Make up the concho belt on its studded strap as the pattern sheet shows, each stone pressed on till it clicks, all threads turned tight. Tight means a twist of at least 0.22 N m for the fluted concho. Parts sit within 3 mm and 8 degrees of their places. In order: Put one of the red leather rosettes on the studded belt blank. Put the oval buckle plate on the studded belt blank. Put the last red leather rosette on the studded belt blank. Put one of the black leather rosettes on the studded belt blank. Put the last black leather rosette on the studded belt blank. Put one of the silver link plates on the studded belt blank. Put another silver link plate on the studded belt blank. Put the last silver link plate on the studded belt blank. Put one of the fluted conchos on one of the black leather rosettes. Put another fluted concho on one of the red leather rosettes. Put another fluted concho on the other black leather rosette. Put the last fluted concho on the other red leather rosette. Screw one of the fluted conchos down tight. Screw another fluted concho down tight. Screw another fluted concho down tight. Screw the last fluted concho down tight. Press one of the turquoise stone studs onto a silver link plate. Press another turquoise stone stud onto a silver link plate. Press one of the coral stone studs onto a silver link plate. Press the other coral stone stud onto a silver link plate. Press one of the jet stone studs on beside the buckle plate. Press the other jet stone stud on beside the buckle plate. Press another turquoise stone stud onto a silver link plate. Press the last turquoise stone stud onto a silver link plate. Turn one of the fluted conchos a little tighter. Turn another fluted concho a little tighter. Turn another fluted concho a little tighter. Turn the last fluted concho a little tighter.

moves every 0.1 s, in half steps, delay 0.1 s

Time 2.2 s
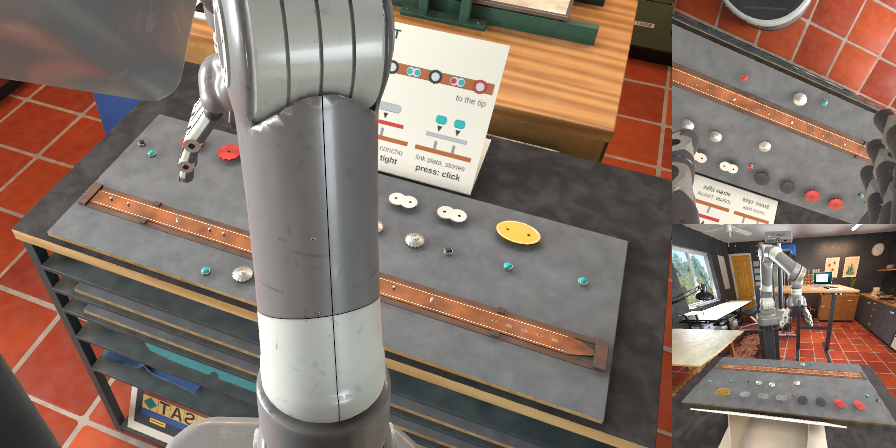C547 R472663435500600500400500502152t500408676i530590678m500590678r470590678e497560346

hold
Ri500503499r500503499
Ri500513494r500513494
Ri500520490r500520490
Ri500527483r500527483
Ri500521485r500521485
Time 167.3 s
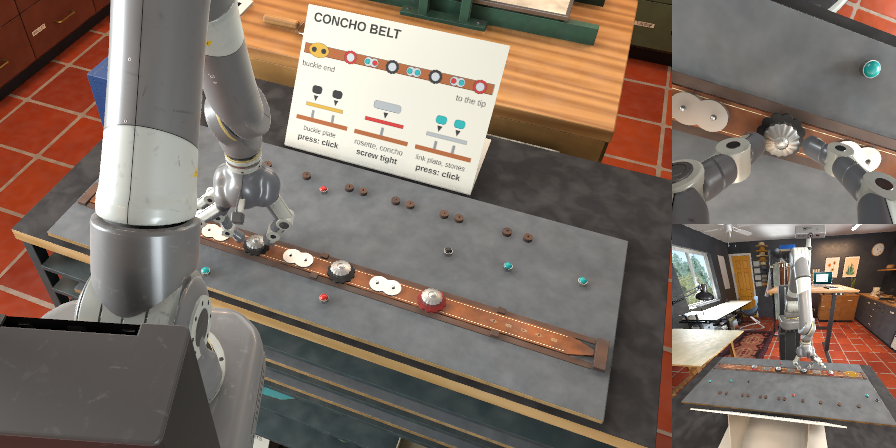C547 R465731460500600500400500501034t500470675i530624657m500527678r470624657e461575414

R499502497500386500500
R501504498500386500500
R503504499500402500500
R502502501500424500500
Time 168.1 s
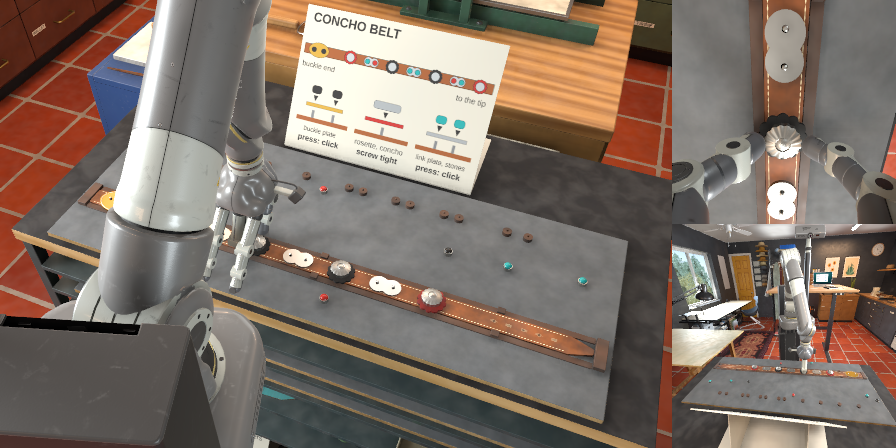C547 R465732460500600500460500408034t500470675i530624657m500527678r470624657e474576413

Rm500499500
Rt500504500m500495500
hold
Rt500504500m500495500
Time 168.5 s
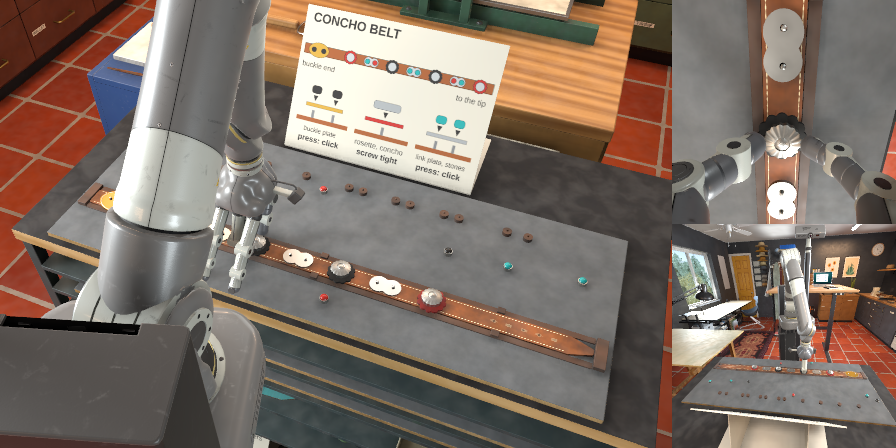C547 R465732460500600500460500408030t500472675i530624657m500525678r470624657e473576413

Rt500499500m500499500
Rt500502499i500498502m500495498r500499501
Rt500504499i500495505m500492497r500495504
R500500500500516500500t500505499i500493506r500492507
R500500500500542500500i500492506r500493506
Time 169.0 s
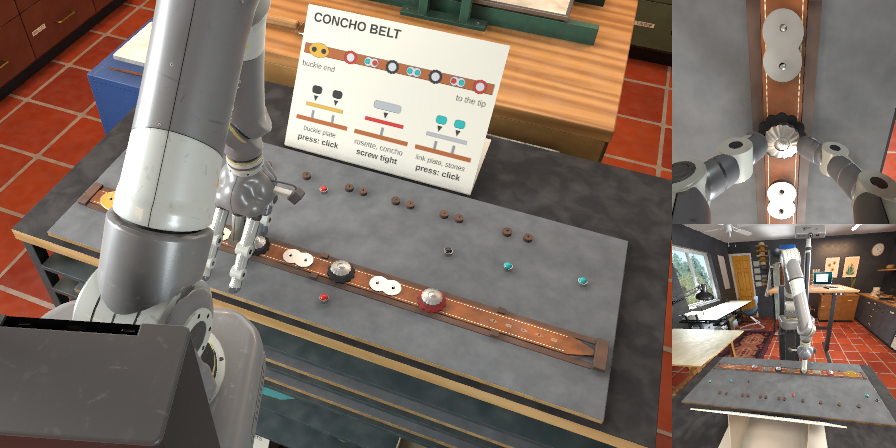C547 R465732460500600500458500409025t500473675i530622660m500522677r470621660e473576413

R500500500500572500500t500504499i500492506m500495499r500492506
R499502502500598500500t500504499i500492506e460496507
R499502502500610500500i500492505r500496503
R499502502500614500500t500504499i500492505r500494504
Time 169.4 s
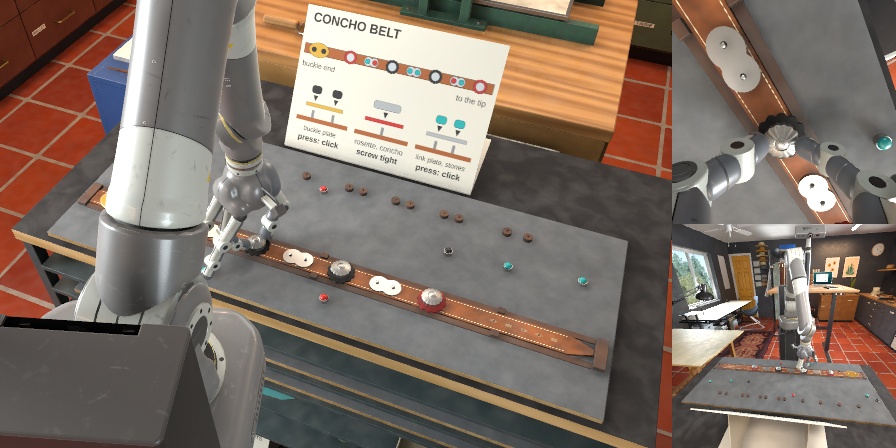C547 R465732460500600500414500450022t500474675i530612667m500520677r470612667e468575414

R499502502499616502500i500493504
R500502500499614502500i500493504r500497502
R500502500498614499500r500497501
R500502500498614499500e450504510
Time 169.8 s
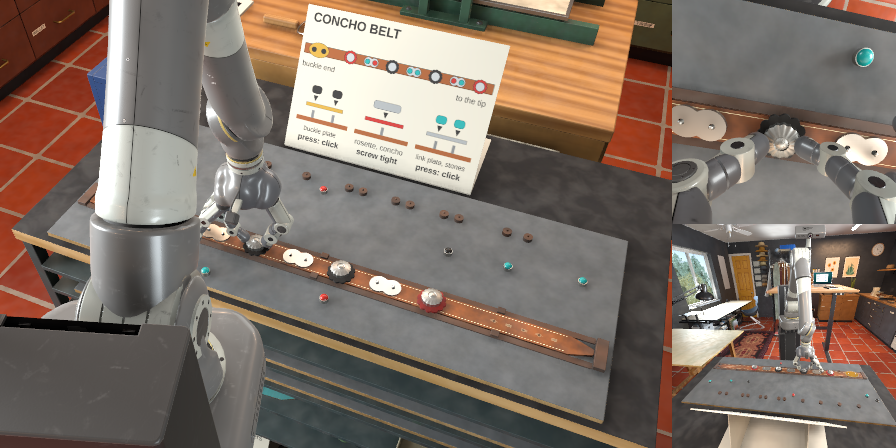C547 R465732461500600500406500535022t500474675i530603673m500520677r470608670e460575415

R500502500500614500500t500504499i500498501r500497501
R502502501500614500500m500496499r500495503
R502502501500614500500r500495503
R500502500500614500500
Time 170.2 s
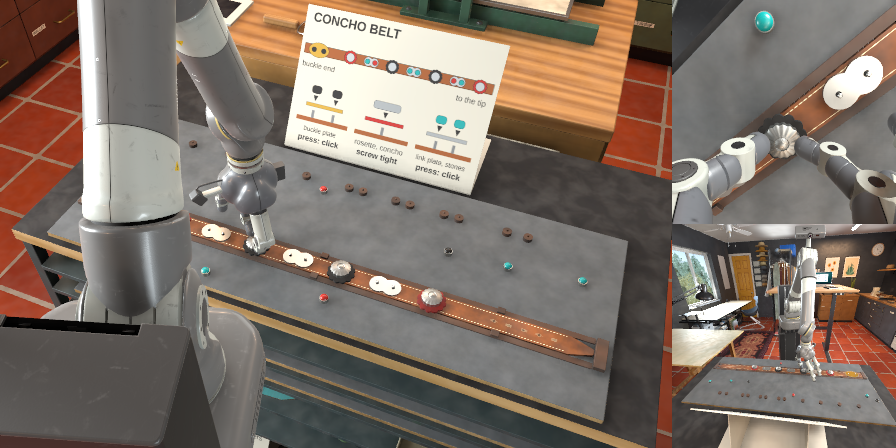C547 R465732461500600500467500595021t500475675i530600674m500520677r470603672e450576417

R501502498500616500500t500504499
R501502498500616500500e448512509
R501504498500614500500m500496499
R501504498500614500500
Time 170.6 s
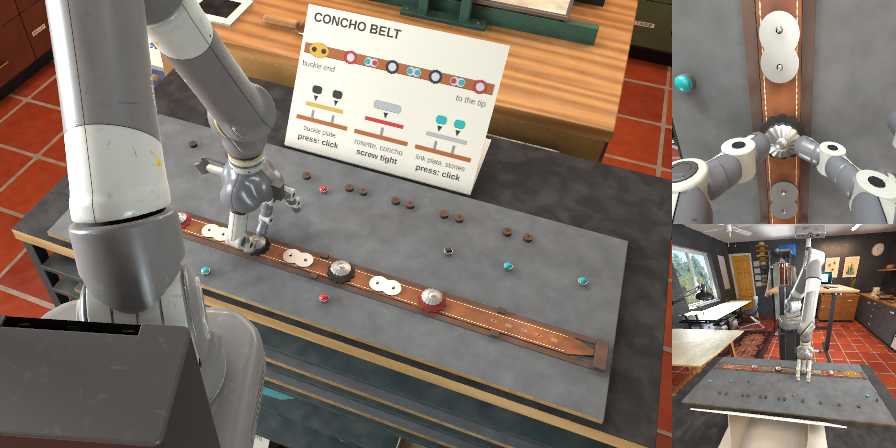C547 R466732461500600500553500585021t500475675i530600674m500520677r470600674e440577418

R501502498500614500500
R499502497500614500500
R499504497500614500500
R499504497500614500500m500495499e436532506
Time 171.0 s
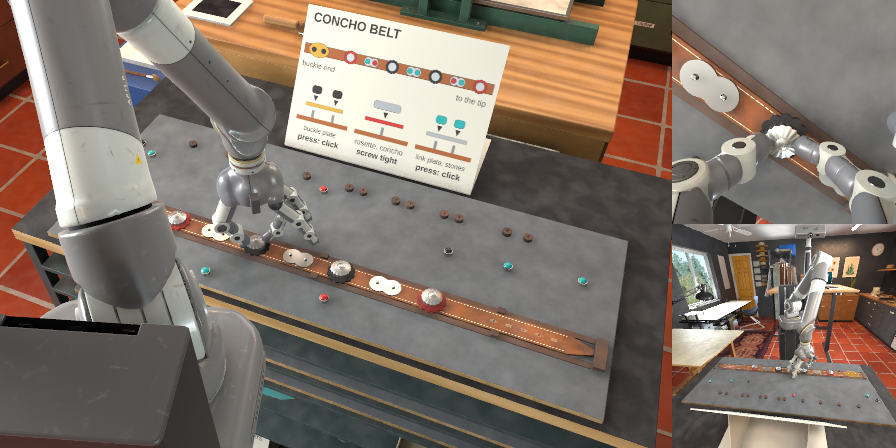C547 R466732461500600500599500513020t500476675i530600674m500520677r470600674e429581419

R499504497498614499500
R498504496498614499500t500503499
R498504496500616500500
R498504496500616500500
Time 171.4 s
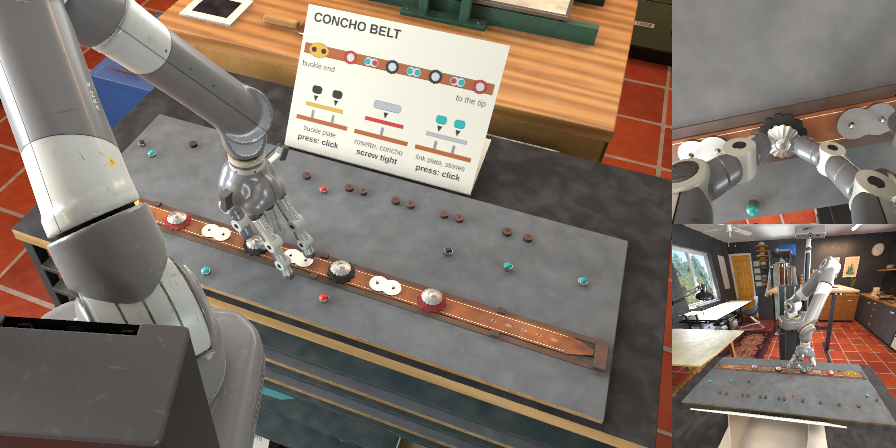C547 R466732460500600500573500432020t500476675i530600674m500520677r470600674e415588420

R497504498500612500500
R497504498500610500500
R497504498500610500500
R497504501499610502500
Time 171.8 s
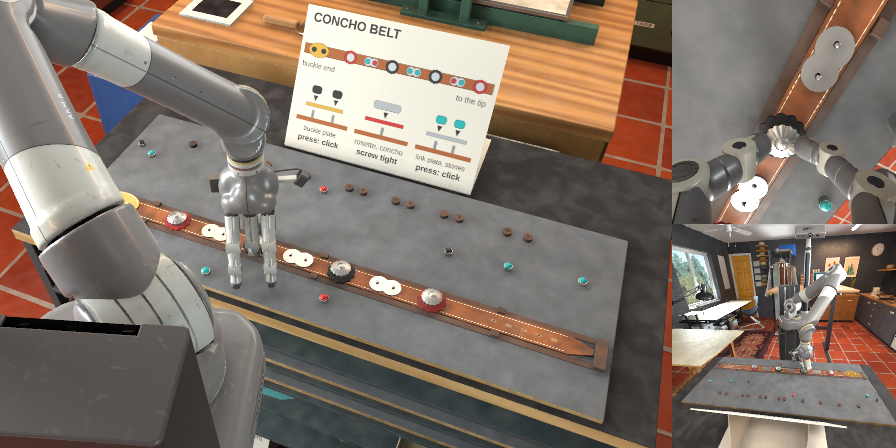C547 R465732460500600501495501400020t500476675i530600674m500519677r470600674e403597420

R497504501499600502500
R497504501498580499500
R497504501498554499500
R498504499500524500500
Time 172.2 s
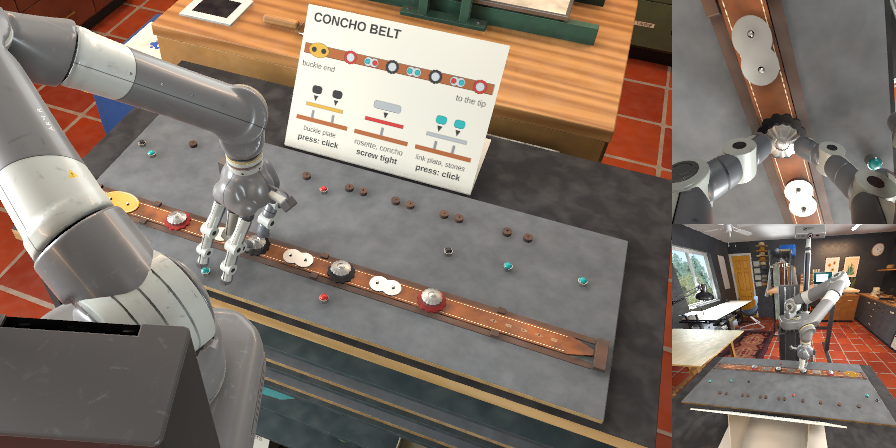C547 R465732460501600500433500426019t500476675i530600674m500519677r470600674e394607420

R500504500
hold
hold
R500500500t500502500m500498500
R500498500499494502500t500501500m500499500
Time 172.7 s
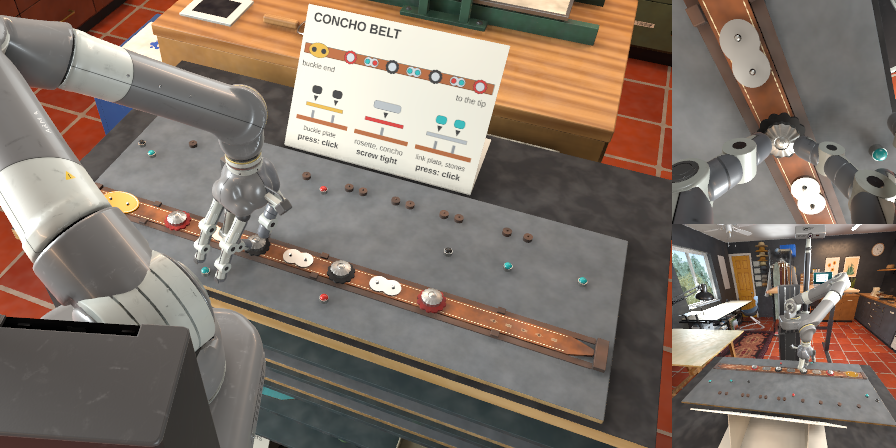C547 R465732460500600500428501431019t500476675i530600674m500519677r470600674e392608420

R501498498499472502500t500498500m500501500
R501498498500446500500t500496500m500503500
R502498497500420500500t500495500m500505500
R502498497500400500500t500497500i500507496m500506500r500507496
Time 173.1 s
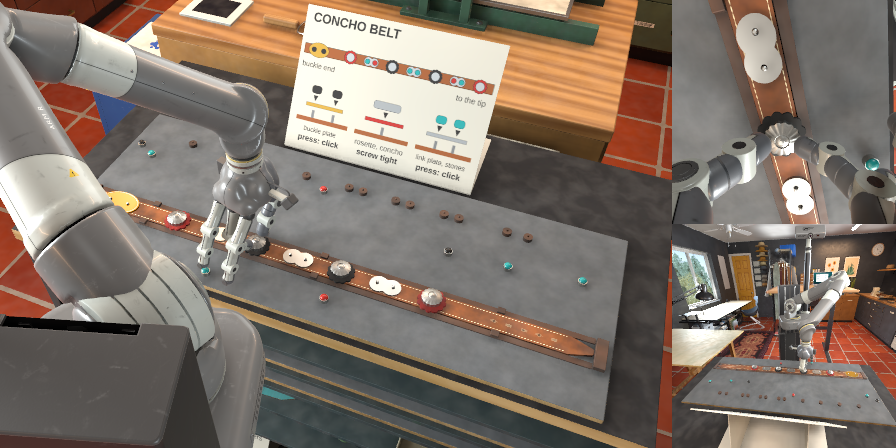C547 R465731460500600500444500417021t500475675i530600674m500520677r470600674e395605420

R503498499500392500500t500498500i500515491m500505500r500515490
R502498501500390500500t500498501i500516490m500504501r500516490
R502500501500388500500i500515489r500515490
R502500501500386500500i500510492r500510492
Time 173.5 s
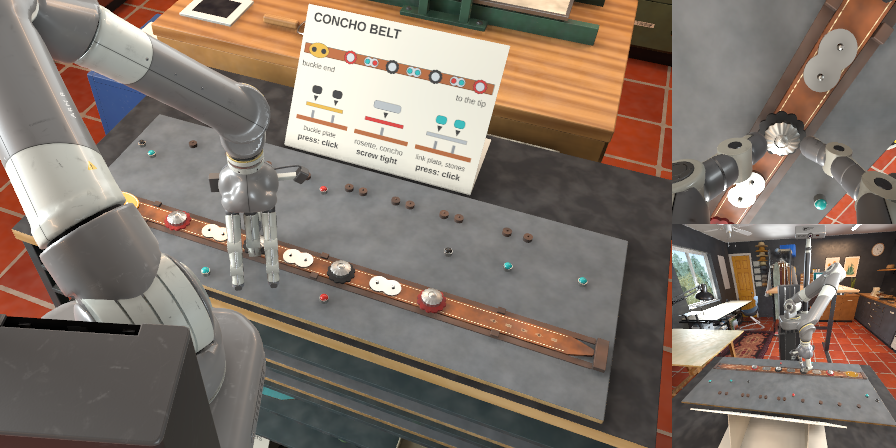C547 R465731460500600500521500402030t500472675i530613666m500526678r470613666e406594420

R502500501500386500500i500507494m500501500r500506495e551464495
R502498501500386500500t500499500r500505496
R502500501500386500500i500502498
R501500503500386500500r500503497
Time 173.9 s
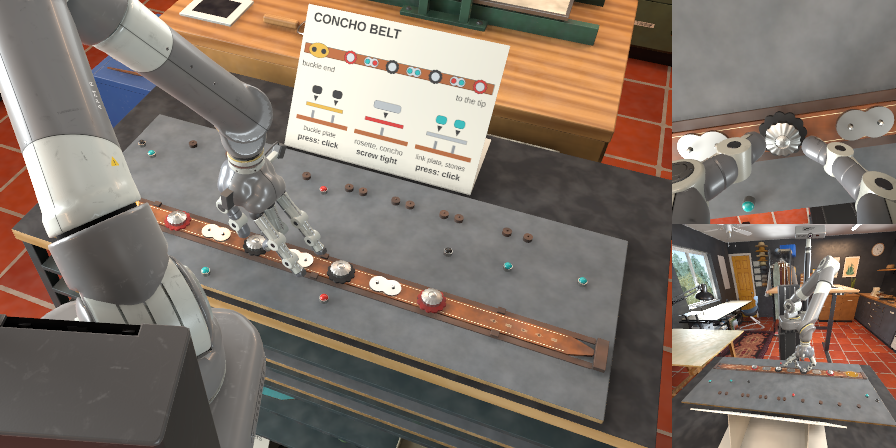C547 R466731460500600500589500454033t500471676i530623658m500527678r470622659e418586419

R501500503500386500500i500501499
R499498502500386500500
R500500500499388502500r500503497
R500500500499388502500r500504496
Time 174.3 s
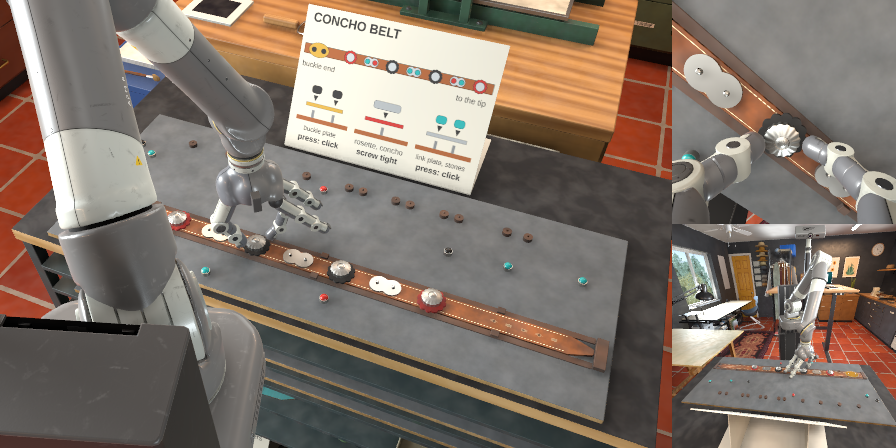C547 R466731461501600500591499540034t500470676i530624657m500528678r470622659e431580418

R499500502500386500500
R497500501500386500500e541490496
R497500501500386500500
R498500499500386500500
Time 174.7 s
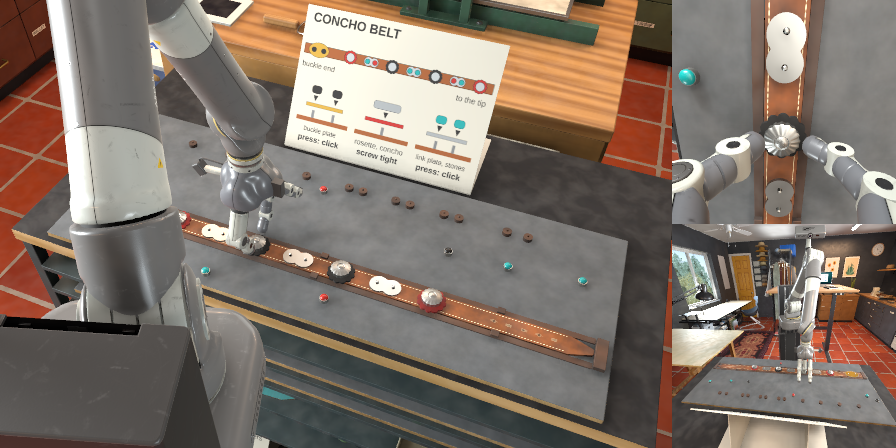C547 R465731461500600500527500596034t500470676i530624657m500528678r470622659e442577417

R499500497499386502500
R498500499500386500500
R498500499500388500500
R498500499500388500500
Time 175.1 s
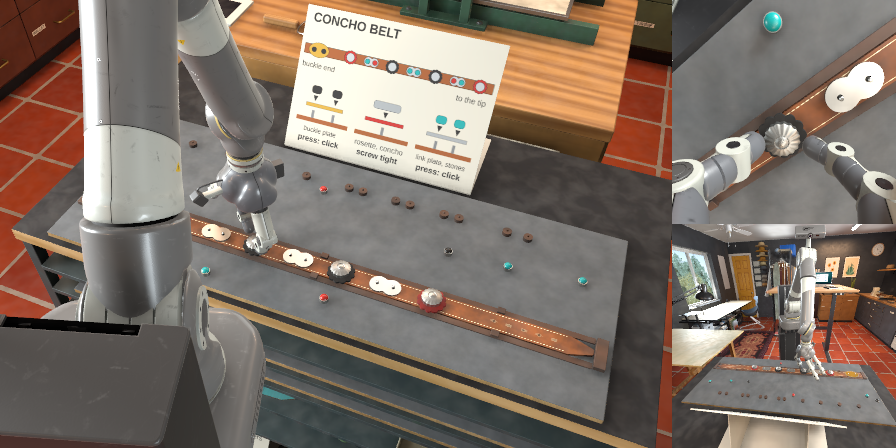C547 R465731461500600500442500582034t500470676i530624657m500528678r470622659e452575416

R500500500500386500500
R501502498500386500500e534500496
R499502497500386500500
R499500497500388500500
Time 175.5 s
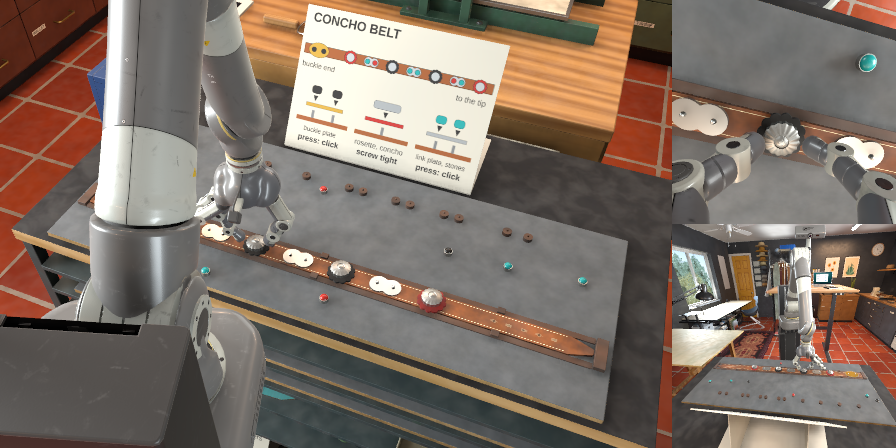C547 R465731460500600500400500507034t500470676i530624657m500528678r470622659e460575414

R501502498500388500500
R501504498500388500500
R501504498500404500500
R501502498500428500500
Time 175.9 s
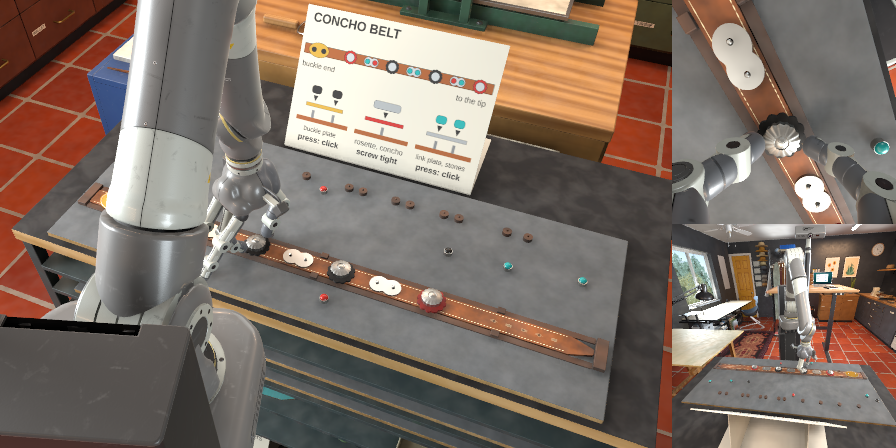C547 R465732460500600500431500428034t500470676i530624657m500528678r470622659e469575413

R500502500500460500500
R500500500500486500500
hold
hold
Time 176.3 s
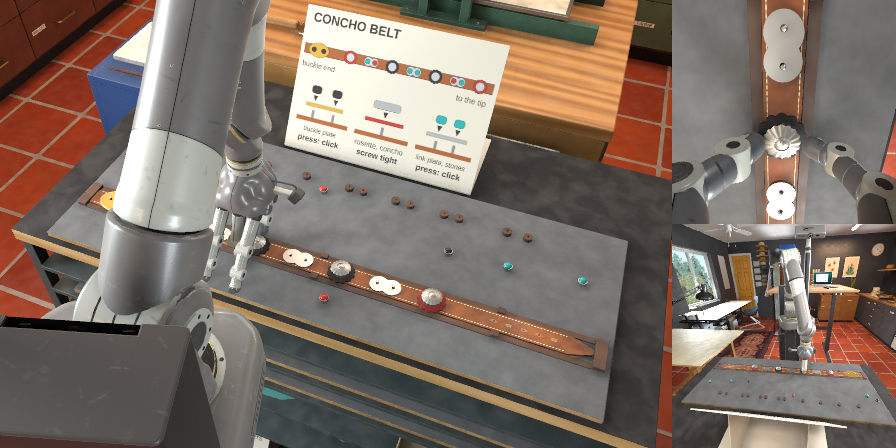C547 R465732460500600500461500408034t500470676i530624657m500528678r470622659e473576413

R500500500t500502500m500497500r500503497
Rt500505500m500494500
hold
Rt500501500m500494500r500503497
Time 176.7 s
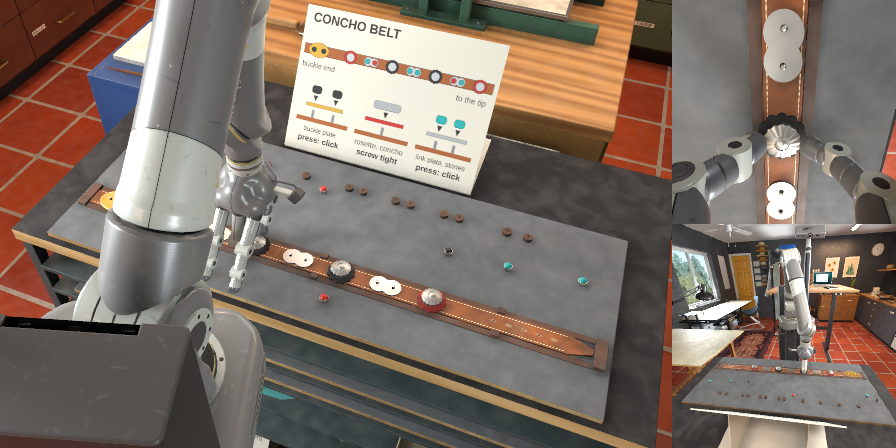C547 R465732460500600500460500408028t500472676i530624657m500524678r470621660e473576413

Rt500501500m500498499
Rt500504499i500497503m500494498r500502498
R500500500500502500500t500506498i500494505m500493497r500498502
R500500500500522500500i500493506m500493498r500495504
R500502500500548500500i500492506r500494505
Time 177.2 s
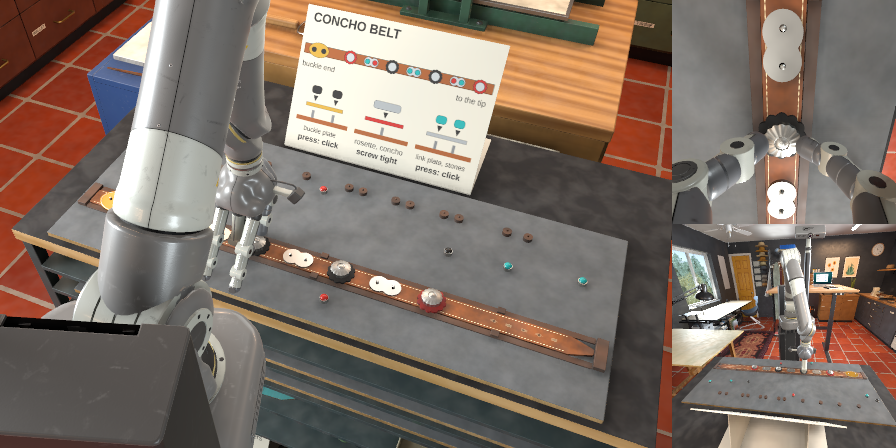C547 R465732460500600500457500410023t500474675i530620660m500520677r470619662e473576413

R500502500500578500500i500492506r500494504e468498508
R499502502500602500500i500492506r500495503
R499502502500612500500i500492505r500496503
R499502502500616500500i500492505r500493504
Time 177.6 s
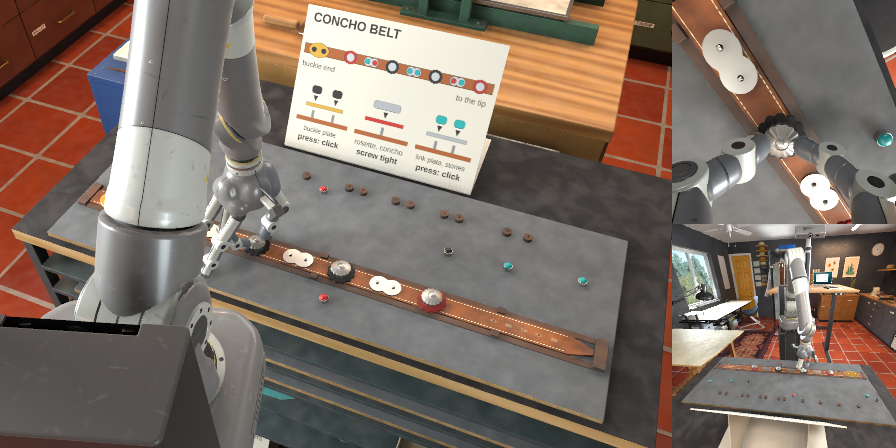C547 R465732460500600500412500453020t500475675i530611668m500519677r470611668e467575414

R501502503499616502500t500504499i500493504r500494504
R501502503499616502500i500493504r500498501e457502510
R502502501500616500500r500497501
R500502500498616499500
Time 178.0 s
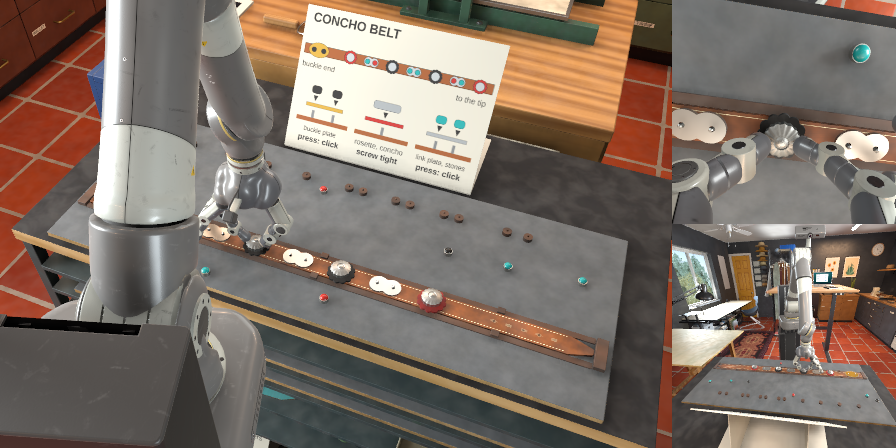C547 R465732461500600500408499539019t500476675i530602673m500518677r470606671e459575415

R500502500498616499500r500496502
R502504501500616500500r500496502
R503504499500614500500
R501502498500616500500t500503500
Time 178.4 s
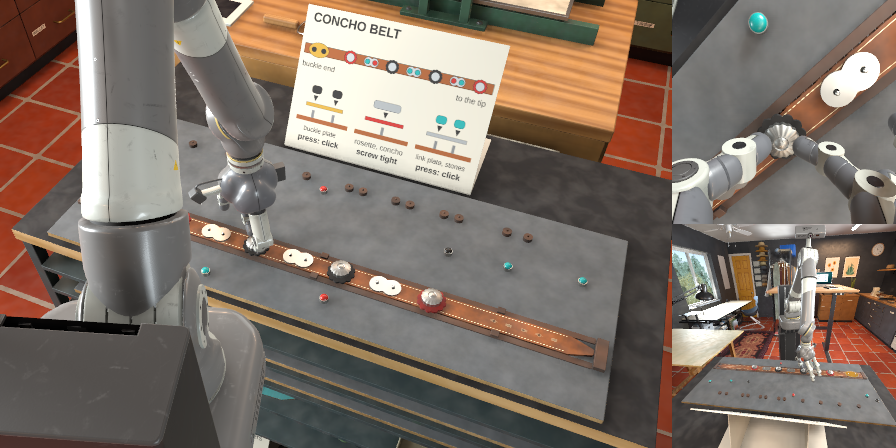C547 R465732461500600500472500596019t500476675i530601674m500518677r470601673e449576417

R501502498500616500500m500496499
R501504498500616500500e447514508
R501504498500616500500
R501504498500616500500t500503499m500495499
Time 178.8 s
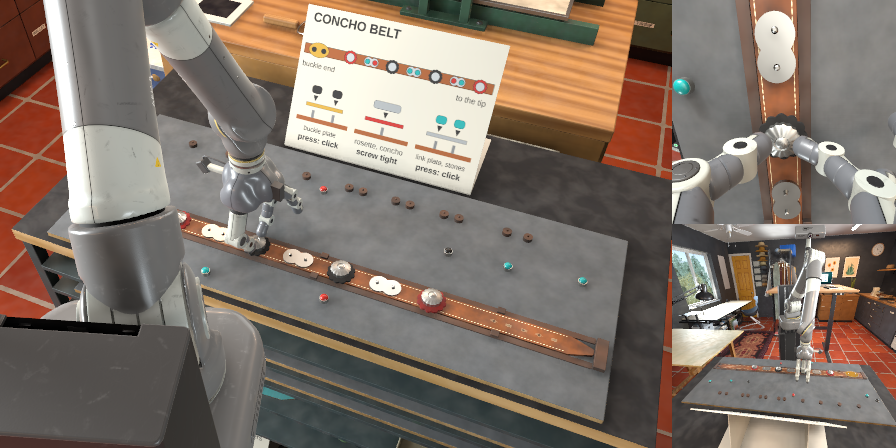C547 R466732461500600500556500583018t500477675i530601674m500518677r470600674e439578418

R501504498500616500500
R501504498498616499500
R499504497498614499500
R499504497500616500500
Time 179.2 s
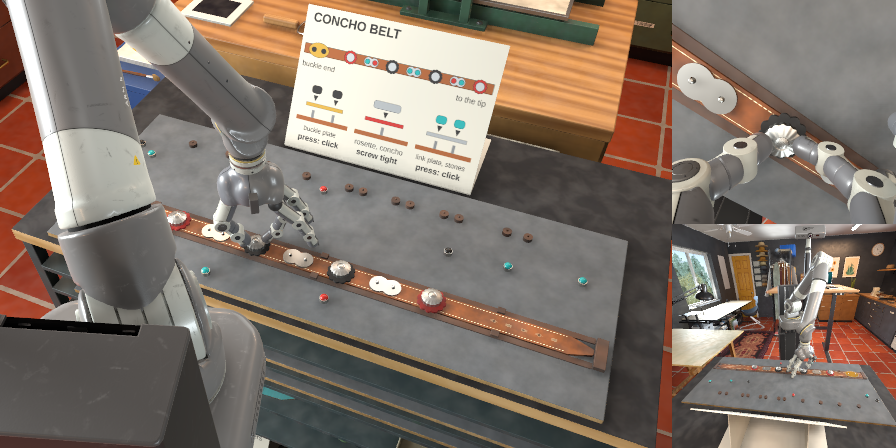C547 R466732460500600500600500509018t500477675i530601674m500518677r470600674e428582419

R499504497500616500500
R499504497498616499500e431540507
R497504498499616497500
R497504498501616498500
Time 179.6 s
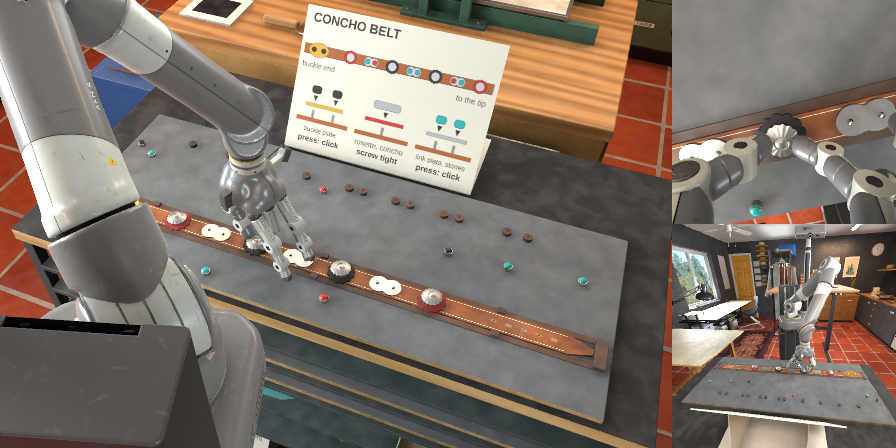C547 R466732460500600500570500428017t500477675i530601674m500518677r470600674e415588420

R498504499500614500500
R498504499500612500500
R497504501500610500500
R497504501500610500500
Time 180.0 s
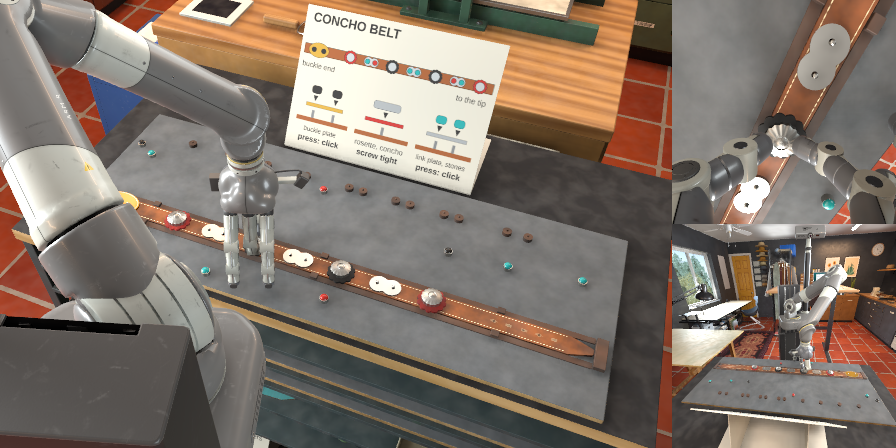C547 R465732460500600500491500400017t500477675i530601674m500518677r470600674e402598420

R499504502500596500500
R499504502500576500500
R499504502500550500500
hold
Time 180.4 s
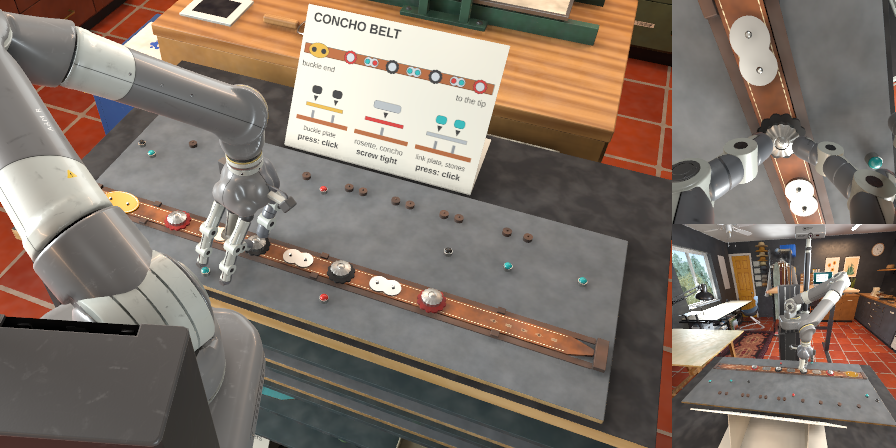C547 R465732460500600500432500427017t500478675i530601674m500518677r470600674e394607420

R500504500500504500500
hold
Rt500502500
Rt500501500i500502499m500497499r500503499
R503502499t500497501i500512493m500503500r500513493
R503500499t500494501i500516490m500508501r500516490
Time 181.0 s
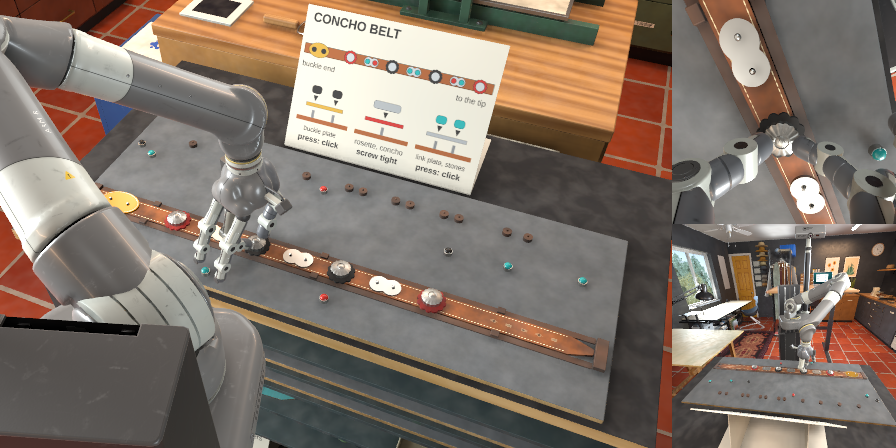C547 R465732460500600500428500430016t500478675i530601673m500518677r470601673e392608420

R501498498t500493501i500516489m500510501r500519486
R500494500t500493501i500514489r500512491
R500488500t500496500r500508493
R500482500t500498500
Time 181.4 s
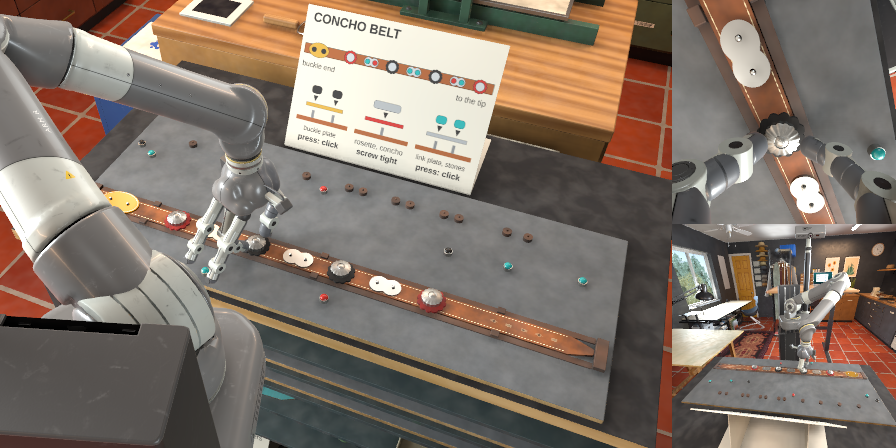C547 R465731460500600500428500430031t500472676i530619661m500526678r470622660e392608420

R500474500r500503497
R503474499500490500500
R507482497500474500500
R509486497497450501500
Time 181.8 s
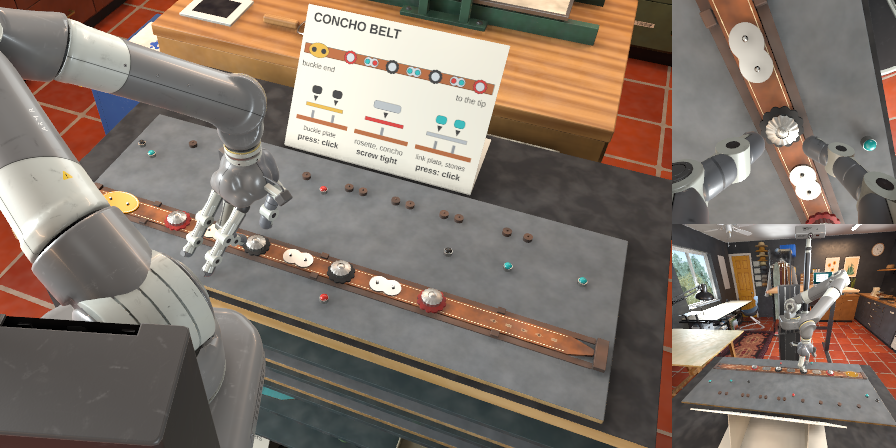C547 R465726460500600501431501428034t500470676i530624657m500528678r470622660e393604418

R511484495497428501500r500504496
R516488494500414500500
R521496490502406501500
R523498491500404500500
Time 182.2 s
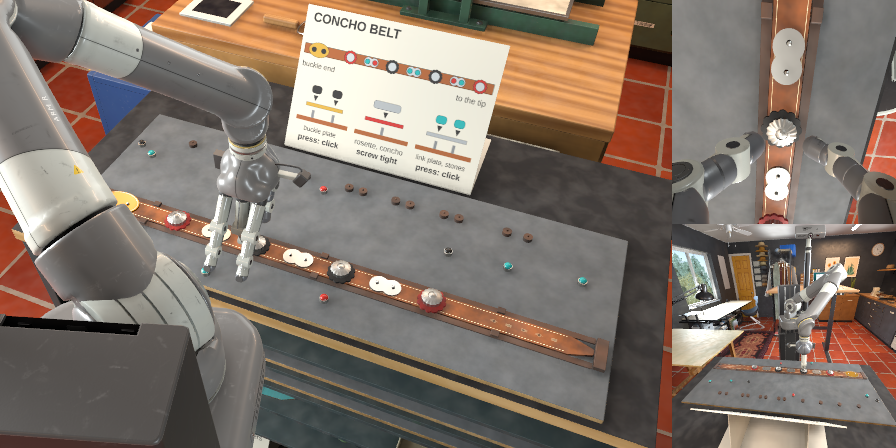C547 R468723459500600500474500403035t500470676i530624657m500528678r470622659e401595417

R523500491500404500500
R523500491500404500500r500503498
R523498491500404500500
R523498491500404500500
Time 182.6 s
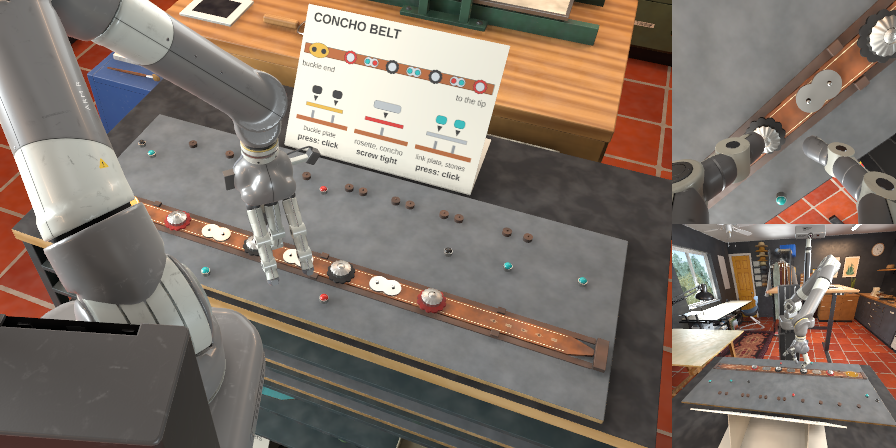C547 R473723457500600500547500412035t500470676i530624657m500528678r470623659e416584416

R523500491500404500500
R523500491500404500500
R523498491500404500500
R521498490500404500500
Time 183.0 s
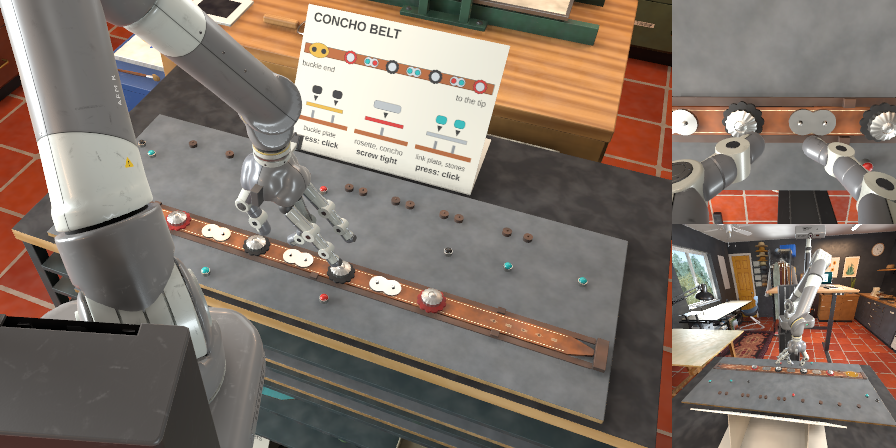C547 R478723455500600500595500467035t500470676i530624657m500528678r470625657e430577415

R521500490500402500500e552482491
R523500491500404500500e550486490
R523500491500404500500e551488488
R524500489500404500500
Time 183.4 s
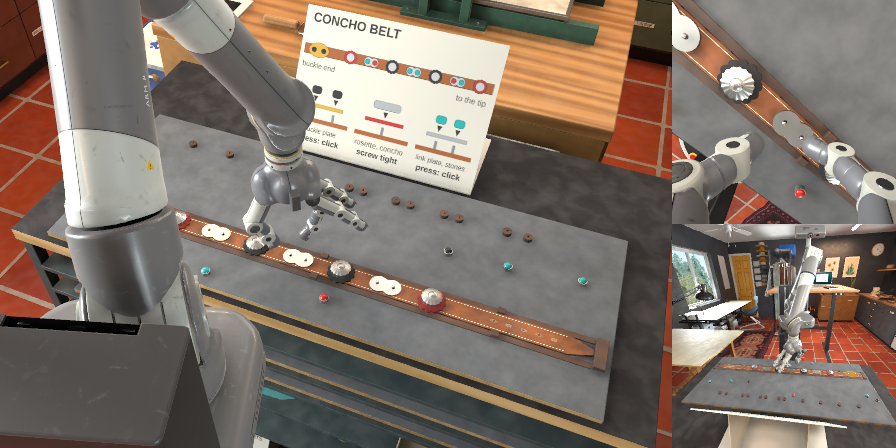C547 R483723453500600500591500541035t500470676i530624657m500528678r470625657e442573413

R524500489500404500500
R523500491499404502500
R523500491499404502500
R523500491500404500500
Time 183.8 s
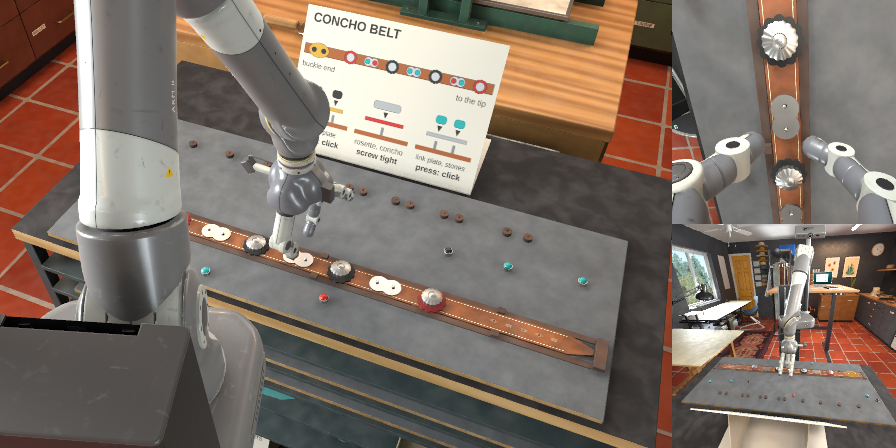C547 R488723451500600500539500592035t500470676i530624657m500528678r470625657e454571410

R521498490500404500500
R521498490500404500500
R524500489500404500500
R524500489500404500500
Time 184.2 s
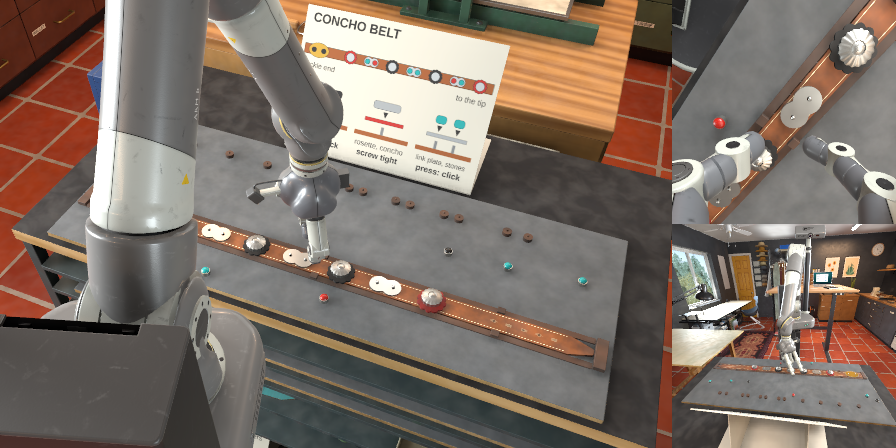C547 R492723449500600500466500594035t500470676i530624657m500528678r470625657e464570406

R523500491500404500500
R523500491500404500500e533500486
R523500491500404500500e533500486
R522500493500404500500e534500484
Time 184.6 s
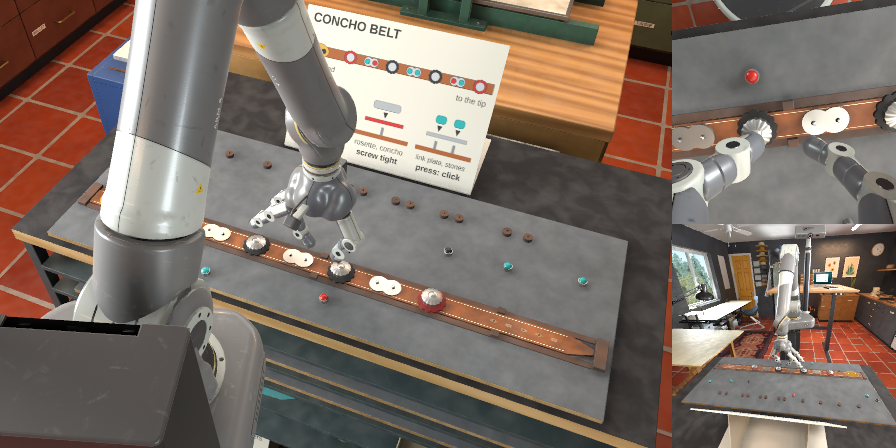C547 R498723447500600500411500546035t500470676i530624657m500528678r470625657e472569403

R523500491500404500500
R520504492500406500500
R519510493500410500500
R513514494500426500500
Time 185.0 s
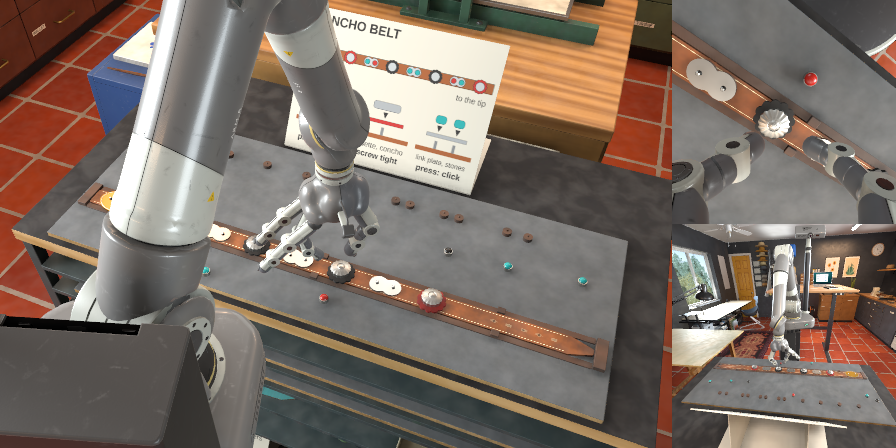C547 R502723445500600500404500474035t500470676i530624657m500528678r470625657e480570399

R509516497500448500500
R504520498500470500500
R500526500500488500500
R500528500
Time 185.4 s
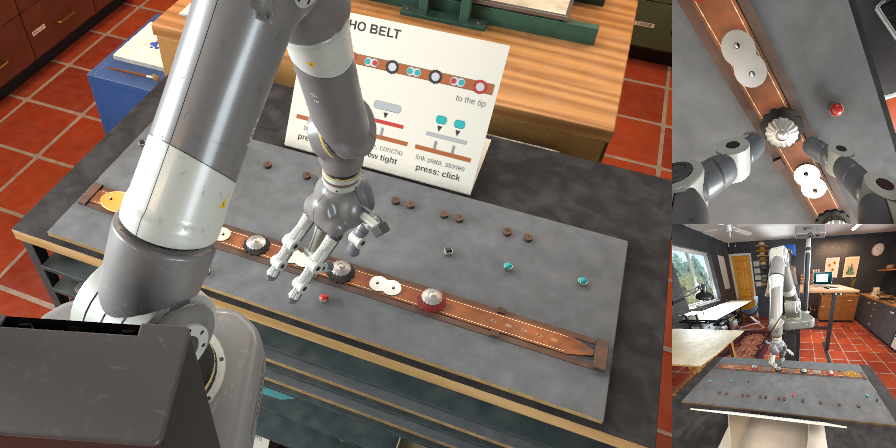C547 R505727444500600500423500436035t500470676i530624657m500528678r470625657e486572399

R500522500
R498514499
hold
hold
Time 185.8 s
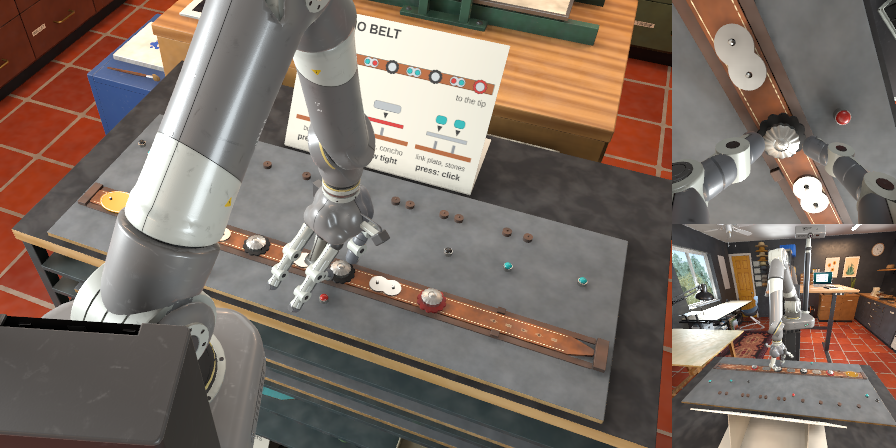C547 R505732444500600500424500435035t500470676i530624657m500528678r470625657e488575402

Rm500499500
Rt500505500m500495500
hold
Rt500499500m500495500
Rt500499500m500495500
